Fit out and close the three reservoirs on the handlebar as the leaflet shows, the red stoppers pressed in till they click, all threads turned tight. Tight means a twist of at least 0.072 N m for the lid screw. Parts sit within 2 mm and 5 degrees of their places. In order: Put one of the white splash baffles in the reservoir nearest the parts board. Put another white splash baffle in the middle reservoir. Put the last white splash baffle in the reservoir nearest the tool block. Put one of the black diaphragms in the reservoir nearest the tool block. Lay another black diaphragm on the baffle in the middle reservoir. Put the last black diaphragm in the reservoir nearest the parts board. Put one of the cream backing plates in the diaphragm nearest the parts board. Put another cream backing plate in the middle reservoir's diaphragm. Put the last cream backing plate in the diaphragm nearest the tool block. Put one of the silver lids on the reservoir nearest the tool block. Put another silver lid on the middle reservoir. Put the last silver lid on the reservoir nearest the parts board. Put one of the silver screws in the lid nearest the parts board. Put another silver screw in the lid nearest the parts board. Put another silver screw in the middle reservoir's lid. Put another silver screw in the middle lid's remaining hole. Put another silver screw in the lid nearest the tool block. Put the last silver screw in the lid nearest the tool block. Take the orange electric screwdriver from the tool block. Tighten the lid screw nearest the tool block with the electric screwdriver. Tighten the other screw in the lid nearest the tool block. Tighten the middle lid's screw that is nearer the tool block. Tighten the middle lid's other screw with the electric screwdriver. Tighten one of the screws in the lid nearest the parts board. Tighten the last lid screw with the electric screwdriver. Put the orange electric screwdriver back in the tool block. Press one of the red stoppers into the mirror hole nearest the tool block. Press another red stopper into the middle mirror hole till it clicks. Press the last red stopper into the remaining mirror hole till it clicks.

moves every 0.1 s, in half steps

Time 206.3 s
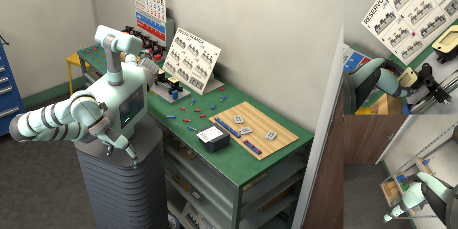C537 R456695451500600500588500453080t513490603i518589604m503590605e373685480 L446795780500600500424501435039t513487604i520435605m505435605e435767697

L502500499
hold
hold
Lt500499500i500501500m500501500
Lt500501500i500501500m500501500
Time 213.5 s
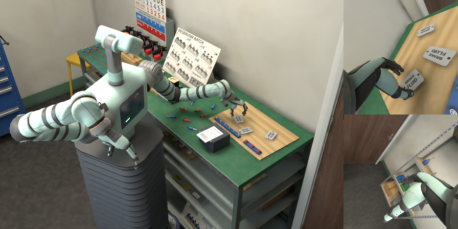C537 R456695450500600500588500453080t513490603i518589604m503590605e373685480 L579809650500600500402500482050t513492604i520429606m505429605e492789673

L505530497
L502532496
L499524498
L498514501
L498506501
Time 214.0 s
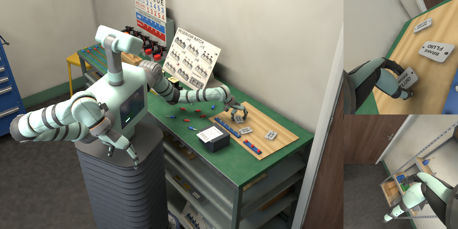C537 R456695450500600500588500453080t513490603i518589604m503590605e373685480 L580816650500600500402500482050t513492604i520429606m505429605e490790673

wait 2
Lt500497500i500501500m500503500
Lt500495500i500504500m500505500
Lt500495500
Lt500496500i500504500m500504500
Lt500498500i499501500m500501500
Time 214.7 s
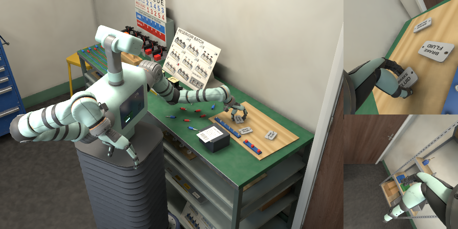C537 R456695450500600500588500453080t513490603i518589604m503590605e373685480 L580816650500600500402500482043t513488605i520433606m505433605e490791673

Lt500494499i499502499m500503499
Lt500490499i499504499m500504499
L498492501
L498486501t500490499i500505500m500506499
L500476500
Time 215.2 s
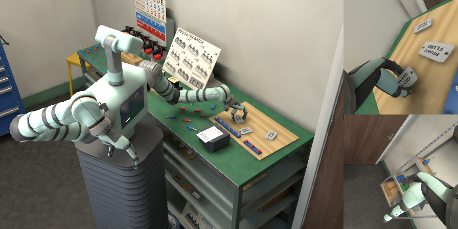C537 R456695450500600500588500453080t513490603i518589604m503590605e373685480 L580815650501600500402501482040t513487604i520434605m506434605e490790673

L500468500
L498462501
L498462501
L498470501
L498480501t501492499i500504499m500505499
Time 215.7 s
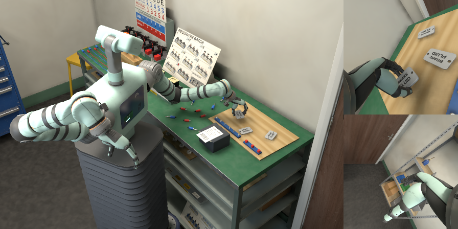C537 R456695450500600500588500453080t513490603i518589604m503590605e373685480 L580807650501600500402501482040t513487604i520434606m506434605e493789673

L498488501
hold
Lt500491499
hold
L498494501t500490499m499505499
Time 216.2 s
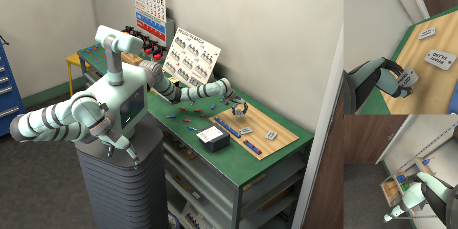C537 R456695450500600500588500453080t513490603i518589604m503590605e373685480 L580805650500600500402500482040t513487605i520434605m506435605e493789673

L493478507500498500500
L482460517500496500500
L465448534500494500500
L447444551500494500500
L435448564500494500500
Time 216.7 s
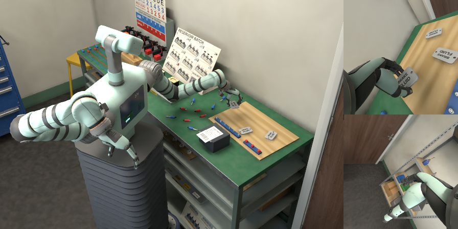C537 R456695450500600500588500453080t513490603i518589604m503590605e373685480 L573795656501600500402501478040t513487605i520434605m505435605e490788676

L429456570498492501500t500491499
L428464571499492503500t500492499
L426468572501492502500
L426470572501492502500i500503500
L424472574501492502500e430488529
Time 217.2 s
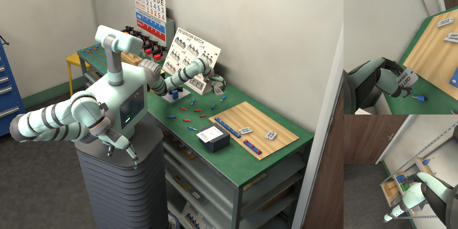C537 R456695450500600500588500453080t513490603i518589604m503590605e373685480 L553786676501600500404501471040t513487605i520434605m505435605e473785687

L424474574500492500500e427488521
L424476574498492501500e426486519
L423480575499492503500e427484514
L425482575501492502500e428486508
L425482575501492502500e431486501
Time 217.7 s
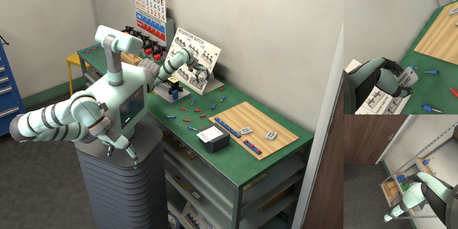C537 R456695450500600500588500453080t513490603i518589604m503590605e373685480 L531780698501600499407501464040t513487605i520434605m505435605e453782691

L423484575501492502500e434488496
L424486574501492502500e439488493
L425488575501490502500e447488493
L425488575501490502500e453490491
L424492574501492502500e457490491
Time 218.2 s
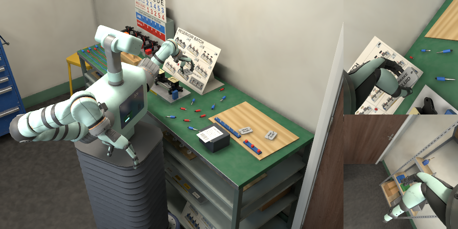C537 R456695450500600500588500453080t513490603i518589604m503590605e373685480 L509777719501600500410500457040t513487605i520434605m505435605e438779689

L424494574500492500500e464490490
L425494575500492500500e471490493
L425496575501492502500e476488497
L426496572501492502500e480488499
L426498572501492502500e485488503
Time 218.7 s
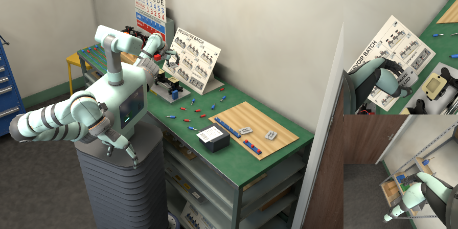C537 R456695451500600500588500453080t513490603i518589604m503590605e373685480 L488776739501600499413500450040t513487605i520434605m505435605e430776687

L427500574501492502500e489488505
L427502574501492502500e492484510
L427502574501490502500e496482512
L427502574501490502500e500480517
L426504572502492503500e502478521
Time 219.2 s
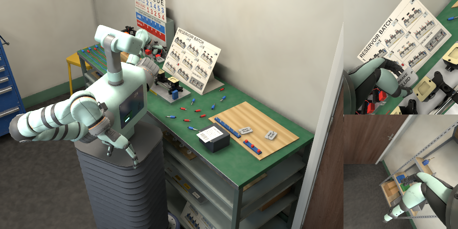C537 R456695451500600500588500453080t513490603i518589604m503590605e373685480 L467777760501600498417500444040t513487605i520434605m505435605e428771690

L426506572502492503500e504474524
L429508573501492502500e506468527
L433510568503492501500e505464528
L440514561504492502500e508466526
L456516545502494503500
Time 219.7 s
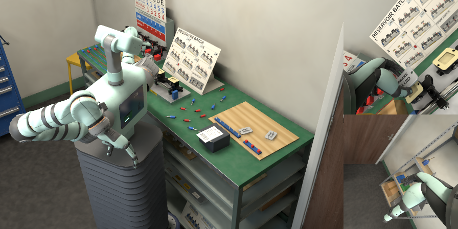C537 R455695451500600500588500453080t513490603i518589604m503590605e373685480 L449781778502600499421500439040t513487605i520434605m505435605e429762698

L475514527502496503500
L491506511
hold
L502498499
hold
hold
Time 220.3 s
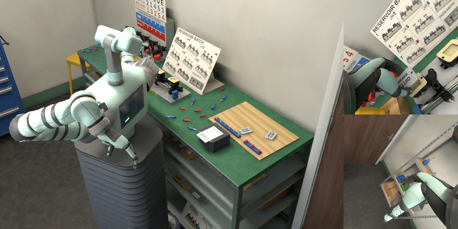C537 R456695451500600500588500453080t513490603i518589604m503590605e373685480 L446783781500600500422500438040t513487605i520434605m505435605e430760700

hold
hold
L503496498
hold
hold
hold
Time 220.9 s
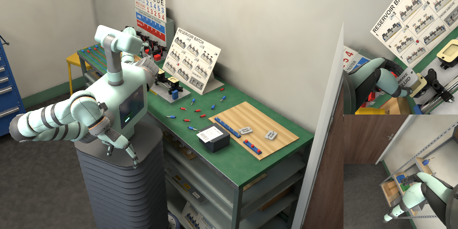C537 R456695451500600500588500453080t513490603i518589604m503590605e373685480 L446783781500600500422500438040t513487605i520434605m505435605e430760699

hold
hold
L503496498
hold
L503496498
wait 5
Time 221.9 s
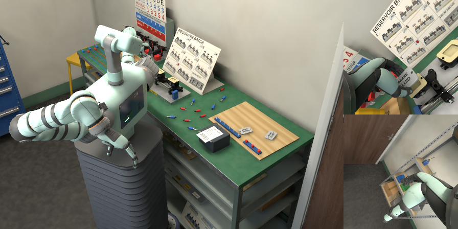C537 R456695451500600500588500453080t513490603i518589604m503590605e373685480 L446783780500600500422500438040t513487605i520434605m505435605e430760699

L503516498
L502536496
L501540497
L502534499
L502524499
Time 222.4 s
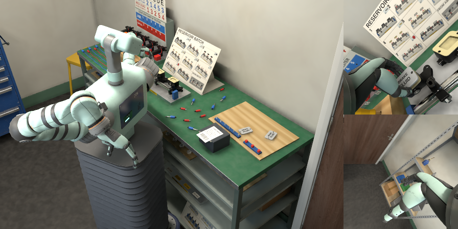C537 R456695451500600500588500453080t513490603i518589604m503590605e373685480 L447792780500600500422500438040t513487605i520434605m505435605e431763698

L502514499
L502508499
L502504499
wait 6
Lt500496500i500502500m500502500
Lt500501500i500501500m500501500
Li500499500m500499500
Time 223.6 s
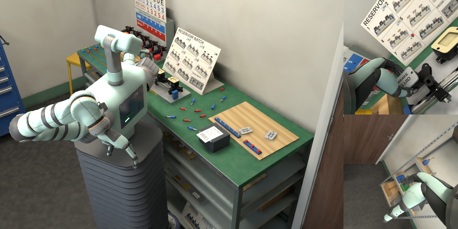C537 R456695451500600500588500453080t513490603i518589604m503590605e373685480 L446794780500600500422500438041t513487605i520434605m505434605e431764698

Lt500501500i500498500m500498500
Lt500502500i500497500m500497500
Lt500503500i500497500m500497500
Lt500504500i500497500m500497500
hold
Lm500498500
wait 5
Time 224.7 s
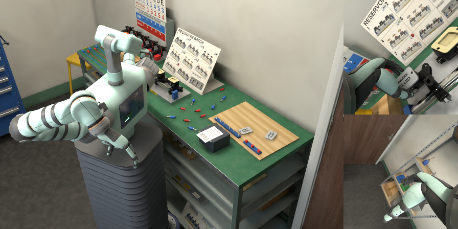C537 R456695451500600500588500453080t513490603i518589604m503590605e373685480 L446794780500600500422500438051t513493605i520429605m505429605e431764698

L505476497500502500500
L510456493500504500500
L529446478500512500500e501498502
L550442463500520500500
L568448451500524500500
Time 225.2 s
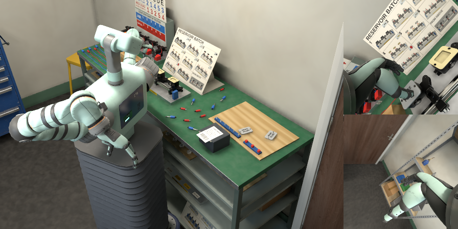C537 R455695451500600500588500453080t513490603i518589604m503590605e373685480 L452784776500600500417500445051t513493605i520429605m505429605e431764698

L580458443499524498500
L582464439497526499500
L584470438497526499500e507512495
L584474435499526498500e511512498
L586476434499526498500e507506500
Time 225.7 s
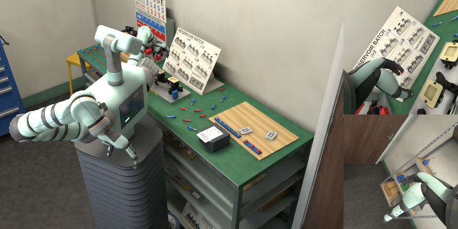C537 R456695451500600500588500453080t513490603i518589604m503590605e373685480 L474775760499600501406500466051t513493605i520429605m505429605e432767696

L585480432497528499500e509502503
L585482432496528498500e513502505
L583482431498526497500e517502508
L583484431499526498500e520502508
L582488429499526498500e524500510
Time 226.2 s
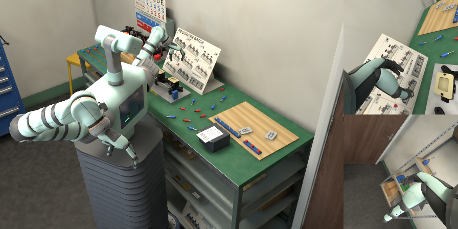C537 R456695451500600500588500453080t513490603i518589604m503590605e373685480 L499770740500600501400500492051t513493605i520429605m505429605e435768697

L581490427497526499500e530500511
L580492426497526499500e537502511
L579496424499526498500e538504510
L578498422499526498500e543506509
L575498422499526498500e547506509
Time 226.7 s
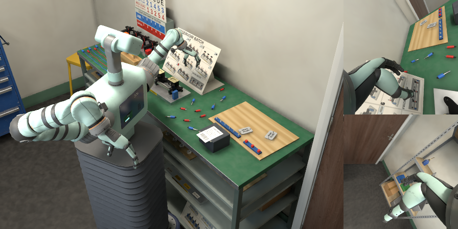C537 R456695451500600500588500453080t513490603i518589604m503590605e373685480 L520769719499600500401499516051t513493605i520429605m505429605e445769700

L574502420499526498500e551506507
L573504419499526498500e556508503
L571508420499526498500e560510500
L568510419499526498500e561512497
L566512416497526499500e563512493
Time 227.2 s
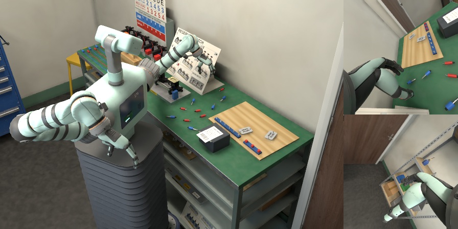C537 R456695451500600500588500453080t513490603i518589604m503590605e373685480 L539772697500600500408500540051t513493605i520429605m505429605e460771701

L566514416499526498500e565512489
L565518414499526498500e566514484
L562520414499526498500e567516478
L561522415499526498500e568518473
L559524416499526498500e568518468
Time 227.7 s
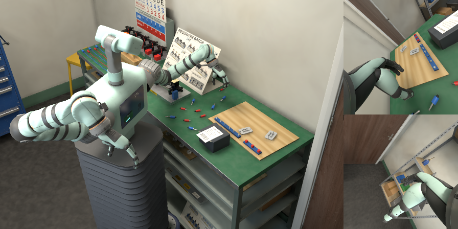C537 R456695450500600500588500453080t513490603i518589604m503590605e373685480 L556778674499600500421500561051t513493605i520429605m505429605e478774696

L556526416499526498500e566520462
L555528414499526498500e564520456
L554532412499526498500e563520450
L552534413499526498500e561520444
L551536415499526498500e557520439
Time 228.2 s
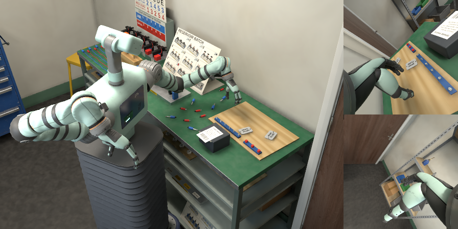C537 R456695450500600500588500453080t513490603i518589604m503590605e373685480 L571788651499600500438500579051t513493605i520429605m505429605e496779684

L549538416499524498500e555518436
L547542417499524498500e550516432
L547546420501526497500e546514430
L541550426501524497500e537512431
L532554437499522498500
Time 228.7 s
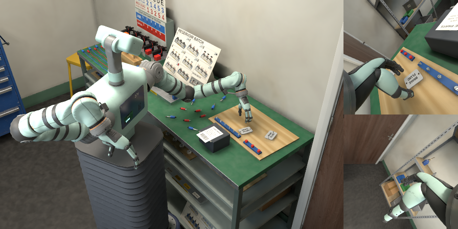C537 R456695450500600500588500453080t513490603i518589604m503590605e373685480 L583800631499600500456500590051t513493605i520429605m505429605e510782666

L521546459499518498500
L510536479501512497500
L503520491
hold
hold
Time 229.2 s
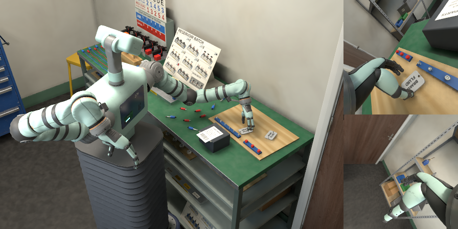C537 R456695450500600500588500453080t513490603i518589604m503590605e373685480 L586808625500600500465500594051t513493605i520429605m505429605e512783659

hold
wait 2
L497498502
hold
L498496504
hold
